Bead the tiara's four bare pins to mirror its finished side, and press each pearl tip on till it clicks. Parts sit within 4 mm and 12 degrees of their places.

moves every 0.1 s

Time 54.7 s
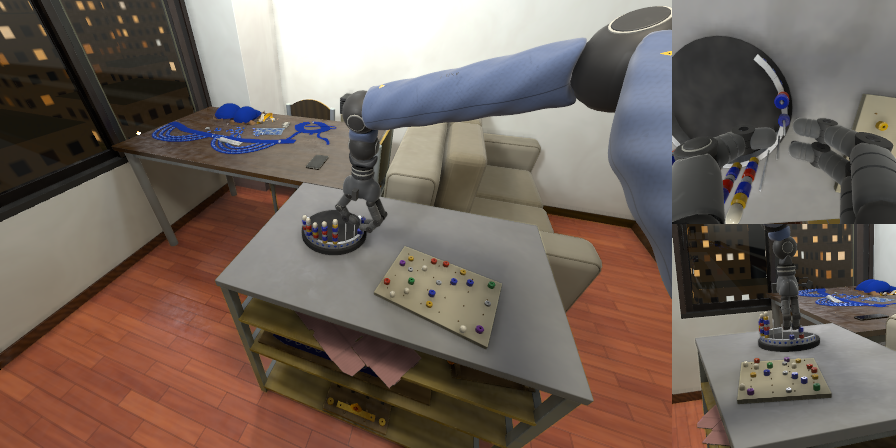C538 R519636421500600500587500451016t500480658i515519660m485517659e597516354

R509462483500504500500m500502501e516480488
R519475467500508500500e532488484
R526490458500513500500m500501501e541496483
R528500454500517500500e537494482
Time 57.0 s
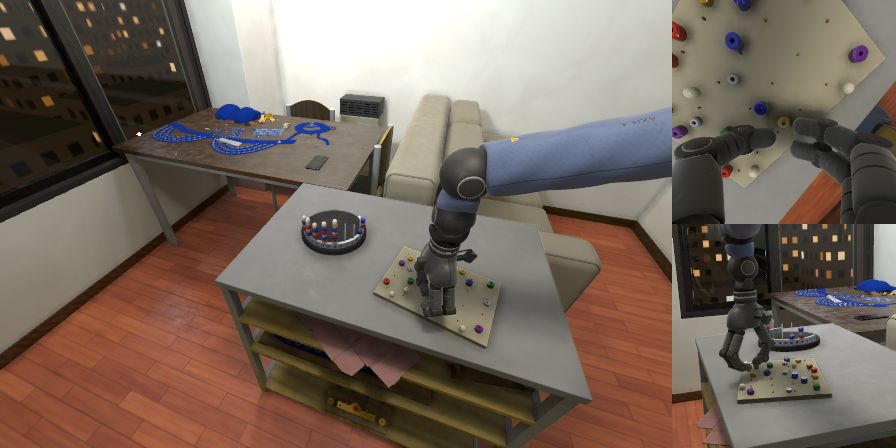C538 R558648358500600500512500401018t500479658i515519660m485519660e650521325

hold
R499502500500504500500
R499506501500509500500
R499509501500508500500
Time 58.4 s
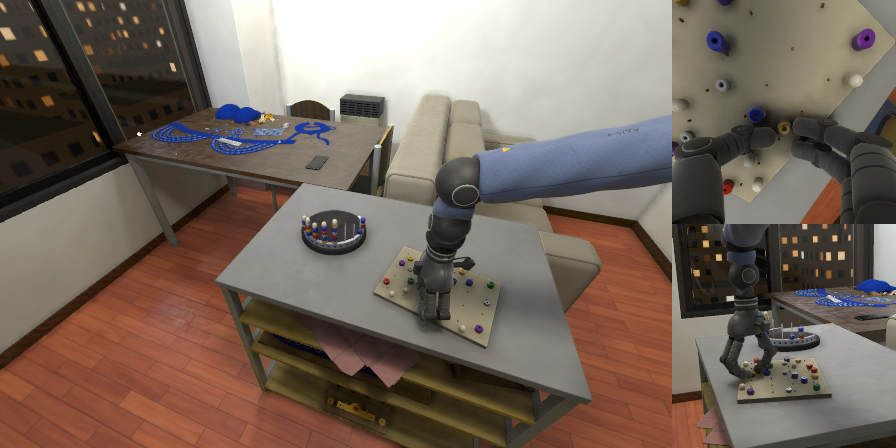C538 R558653359501600500501500400018t500479658i515519660m485519660e650524327

Rt500504500i500496500m500496500
Rt500505500i500495500m500495500
Ri500495500m500495500
Rt500504500i500495500m500496500
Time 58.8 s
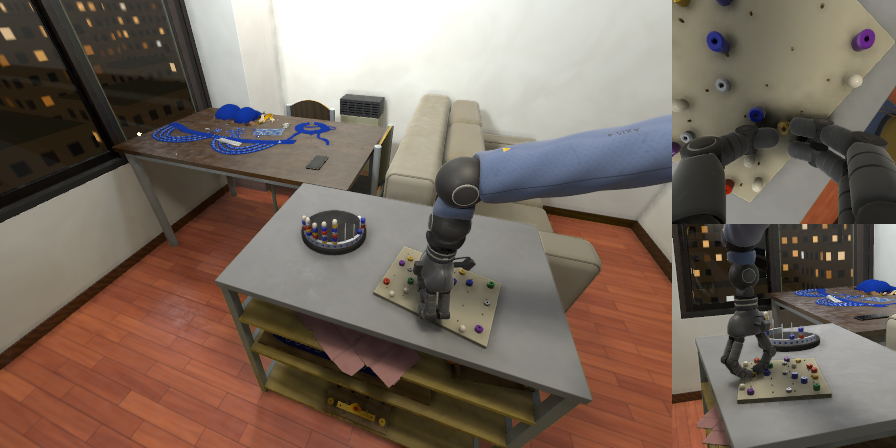C538 R558653359501600500501500400009t500483658i515515660m485514660e650524327

Rt500499500i500499500m500499500
Rt500500499i500498499m500499499
Rt500502498i500497498m500498499
Rt500504497m500498498
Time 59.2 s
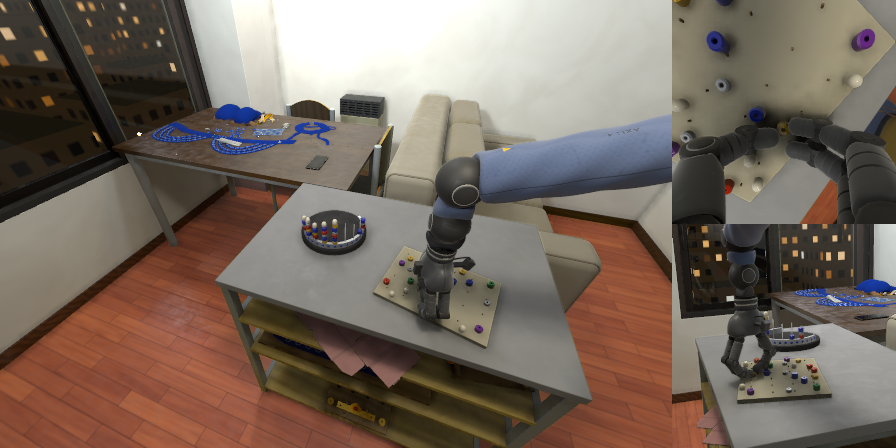C538 R558653359501600500501500400008t500483658i515514660m485512659e650524327

Rt500503498
Rt500505498i500496498m500497499
Ri500495498
hold
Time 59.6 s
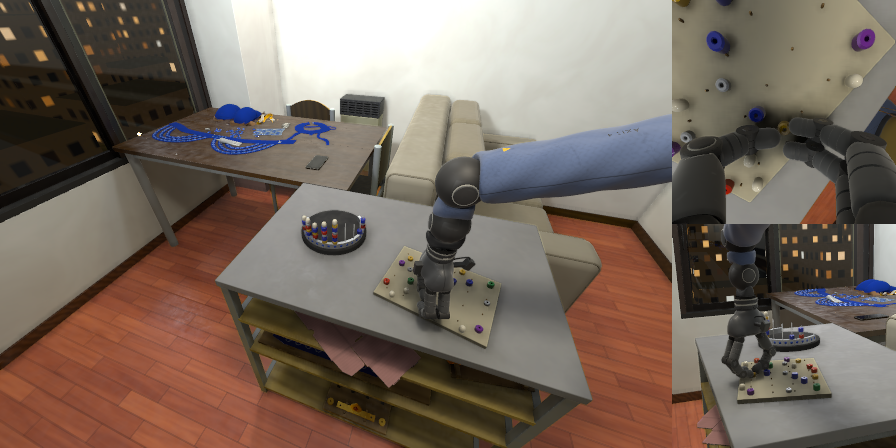C538 R558653359501600500501500400006t500484658i515515660m485510658e650524327

Ri500494497
R499498499m500499500
R499493499
R499486500
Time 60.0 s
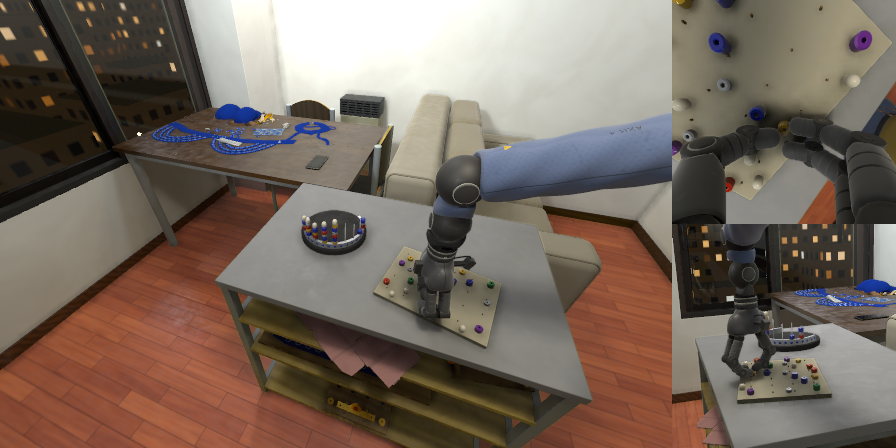C538 R558651358501600500501500400005t500484658i515515661m485509658e650524327

R496475505500497500500e500485495
R492467511500494500500e495479497
R484465522500489500500e486478504
R478469532500484500500e477482512
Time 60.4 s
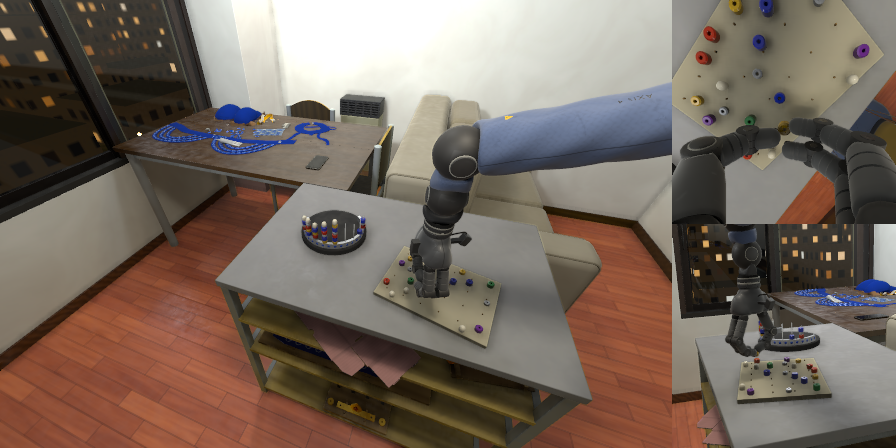C538 R553639366500600500513500401005t500484658i515515661m485509658e647516327

R473476540500479500500e470485518
R471482544500477499500e466488522
R471487544500475499500e463491523
R470487544501474500500e464492521
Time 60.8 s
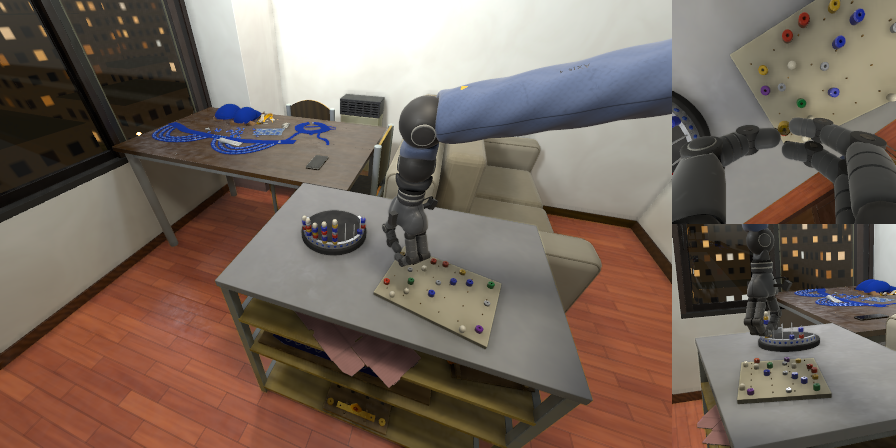C538 R542632384501600499547499412005t500484658i515515661m485509658e632509335

R470488545501473500500e464492519
R470487545501474500500e461492519
R470488545501476500500e459493518
R470487545501477500500e458494517
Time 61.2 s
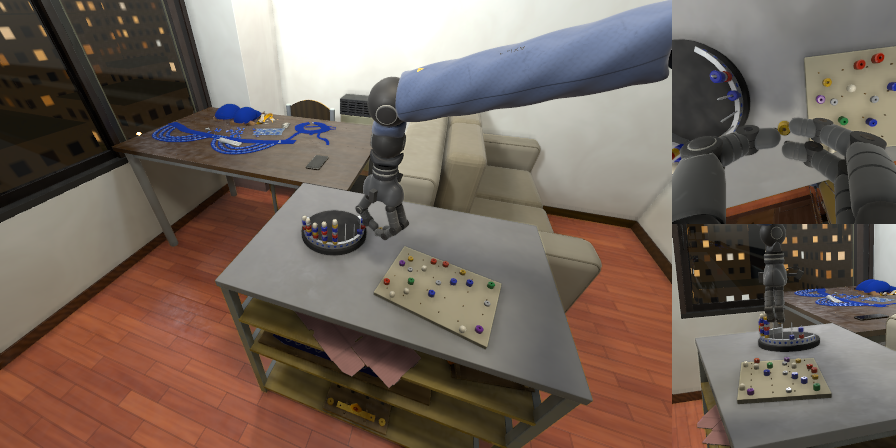C538 R530627404500600499576499435005t500484658i515515661m485509658e614505344

R471490543501480500500e458497516
R473492541501484500500e459499515
R479498531501490500500
R486502520
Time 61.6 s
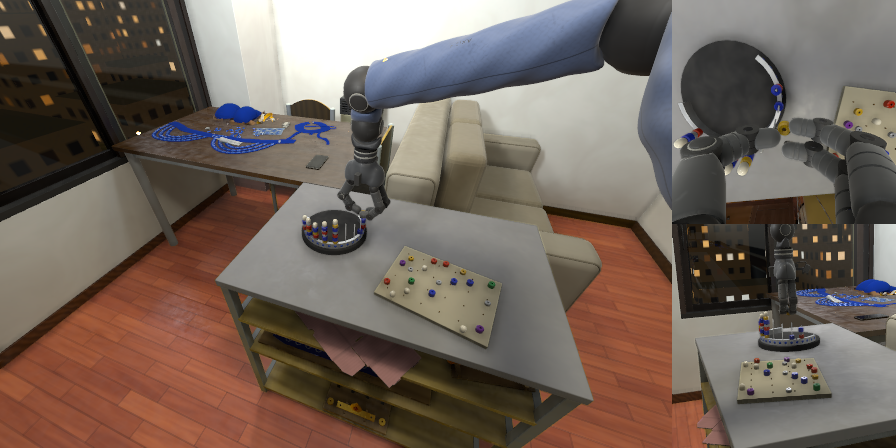C538 R520625419500600499587499451005t500484658i515515661m485509658e598503350

R494503509
R498501502
R499500499501500500500
hold
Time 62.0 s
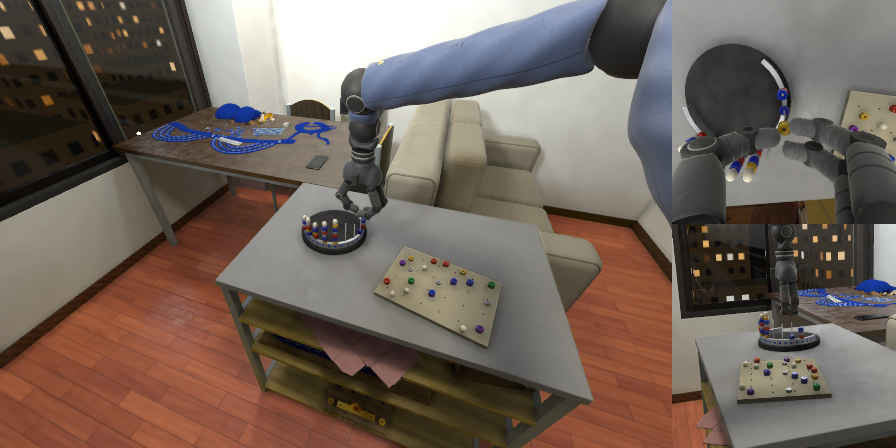C538 R519626421500600500587500451005t500484658i515515661m485509658e595505351

R499499499501500500500
R499499499
hold
hold
R500505500
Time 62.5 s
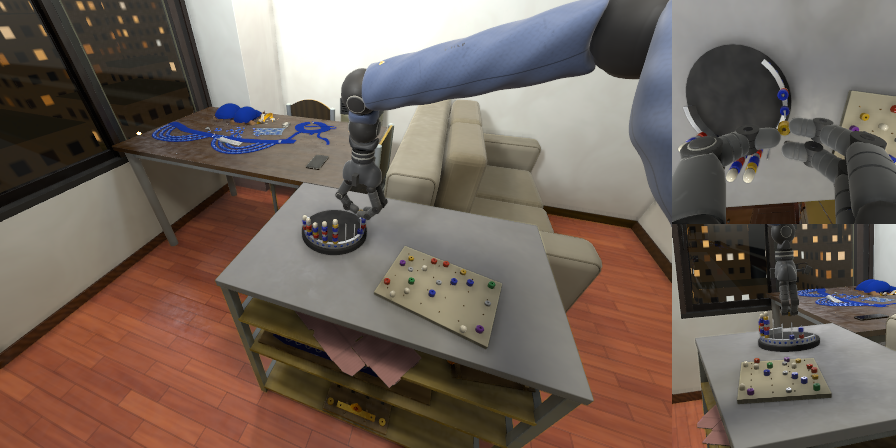C538 R519626421500600501587500451005t500484658i515515661m485509658e596505351

R501511501
R501513501
R500511500
R499508499
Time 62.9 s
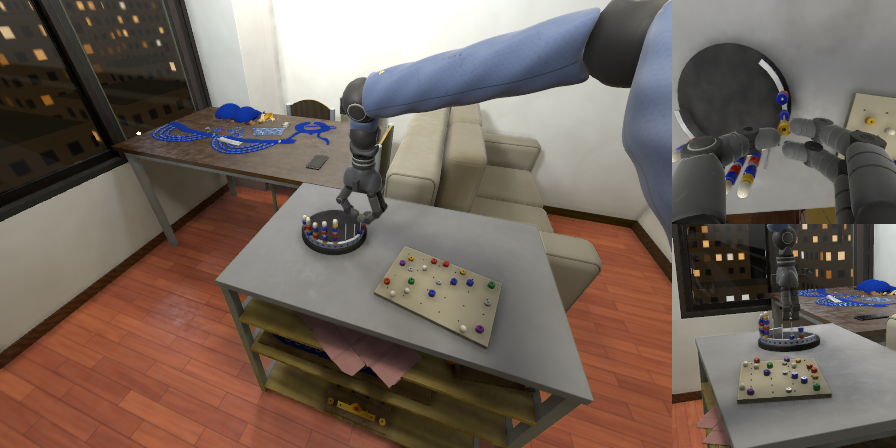C538 R520631422500600501587500451005t500484658i515515661m485509658e596508352

R499507499
R499512499
R499518499
R499520499
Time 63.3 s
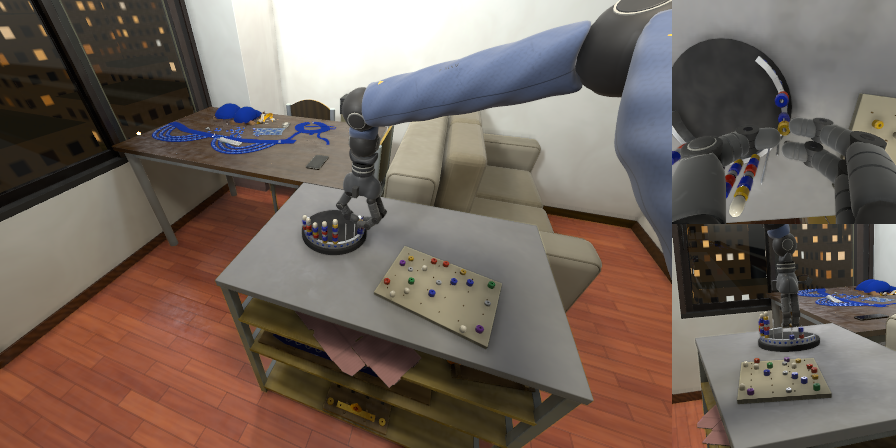C538 R520637422500600501587500451005t500484658i515515661m485509658e596511353

R499517500500500500500
R499509499
R499503499
R499499499
